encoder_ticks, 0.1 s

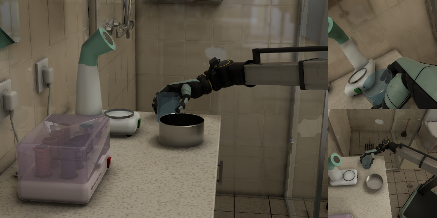R joints 87 80 141 187 70 -67 -19, 294 -750 49, 82 33 -47, 37 -93 0, 62, tips 15 7 124, 21 82 125, 4 84 125, -13 86 122. Torso joints 606. Camera 1285 500 505, -59 -76 -28, -79 61 1
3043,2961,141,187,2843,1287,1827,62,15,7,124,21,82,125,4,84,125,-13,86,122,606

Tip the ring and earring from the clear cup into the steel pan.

3042,2986,136,182,2824,1280,1854,47,16,20,124,21,73,125,4,78,124,-12,85,122,606
